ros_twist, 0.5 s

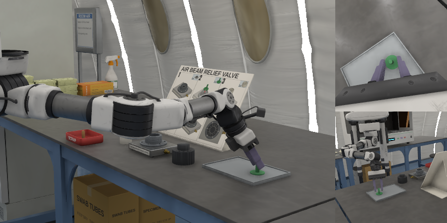R 940 -49 42, 53 -4 -85, -7 -100 0, 32. Base. Camera 231 -1321 464, 31 93 -18, 95 -32 0

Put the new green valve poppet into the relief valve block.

twist: {linear: {x: 0.000, y: 0.000, z: 0.012}, angular: {x: 0.00, y: 0.00, z: 0.00}}
gripper: {position: 0.000}
cmd_vel: {linear: {x: 0.000, y: 0.000}, angular: {z: 0.000}}
